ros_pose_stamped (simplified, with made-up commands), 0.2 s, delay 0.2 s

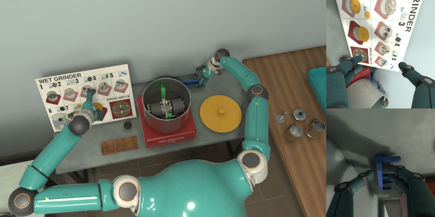R 679 -203 26, 3 46 -89, -100 9 1, 31, tips 0 -25 145, 12 23 146, -12 23 147. L 508 310 269, 73 -20 -65, 66 1 75, 81, tips 0 50 145, 12 -49 147, -12 -49 147. Base. Camera -155 161 1402, 45 -10 -89, -19 -98 1
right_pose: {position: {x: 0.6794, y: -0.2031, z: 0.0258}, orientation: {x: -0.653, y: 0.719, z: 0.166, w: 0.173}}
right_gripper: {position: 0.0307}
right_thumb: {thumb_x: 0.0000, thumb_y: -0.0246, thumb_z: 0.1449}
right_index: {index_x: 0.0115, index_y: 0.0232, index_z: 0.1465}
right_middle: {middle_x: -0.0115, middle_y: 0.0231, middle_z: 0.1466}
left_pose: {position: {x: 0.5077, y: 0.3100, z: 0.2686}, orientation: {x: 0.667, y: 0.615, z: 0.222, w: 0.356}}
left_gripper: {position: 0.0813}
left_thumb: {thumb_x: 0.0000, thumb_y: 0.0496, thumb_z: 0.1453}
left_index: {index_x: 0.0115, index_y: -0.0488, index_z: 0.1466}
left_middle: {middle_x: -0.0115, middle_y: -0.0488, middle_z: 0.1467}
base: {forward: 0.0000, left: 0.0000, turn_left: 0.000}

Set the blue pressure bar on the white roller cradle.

right_pose: {position: {x: 0.6794, y: -0.2031, z: 0.0261}, orientation: {x: -0.653, y: 0.718, z: 0.166, w: 0.173}}
right_gripper: {position: 0.0166}
right_thumb: {thumb_x: 0.0000, thumb_y: -0.0187, thumb_z: 0.1459}
right_index: {index_x: 0.0115, index_y: 0.0146, index_z: 0.1465}
right_middle: {middle_x: -0.0115, middle_y: 0.0145, middle_z: 0.1466}
left_gripper: {position: 0.0816}
left_thumb: {thumb_x: 0.0000, thumb_y: 0.0498, thumb_z: 0.1452}
base: {forward: -0.0001, left: 0.0000, turn_left: 0.000}
